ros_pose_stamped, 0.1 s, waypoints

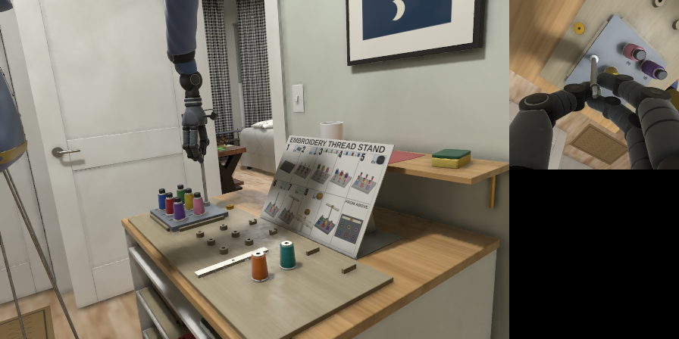R 676 112 215, -1 0 -100, -74 -67 1, 0, tips 0 -10 176, 15 12 178, -15 1 174. Camera 343 -1099 422, 40 89 -21, 90 -42 -8
pose: {position: {x: 0.6764, y: 0.1122, z: 0.2148}, orientation: {x: 0.915, y: -0.404, z: -0.006, w: 0.002}}
gripper: {position: 0.0000}
thumb: {thumb_x: 0.0000, thumb_y: -0.0097, thumb_z: 0.1758}
index: {index_x: 0.0152, index_y: 0.0125, index_z: 0.1779}
middle: {middle_x: -0.0152, middle_y: 0.0008, middle_z: 0.1736}

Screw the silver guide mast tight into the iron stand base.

pose: {position: {x: 0.6853, y: 0.1111, z: 0.2142}, orientation: {x: 0.666, y: -0.746, z: -0.002, w: 0.002}}
gripper: {position: 0.0010}
thumb: {thumb_x: 0.0000, thumb_y: 0.0120, thumb_z: 0.1638}
index: {index_x: 0.0152, index_y: -0.0074, index_z: 0.1690}
middle: {middle_x: -0.0152, middle_y: -0.0065, middle_z: 0.1699}
